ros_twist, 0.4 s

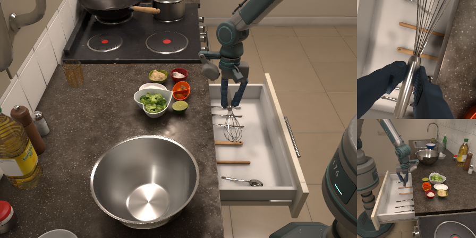R 480 -257 173, 0 17 -99, 100 -4 -1, 19. Camera 633 584 892, 1 -73 -69, -100 -1 -1

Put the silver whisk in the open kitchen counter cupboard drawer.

twist: {linear: {x: -0.166, y: 0.010, z: -0.172}, angular: {x: 0.00, y: 0.22, z: 0.07}}
gripper: {position: 0.000}
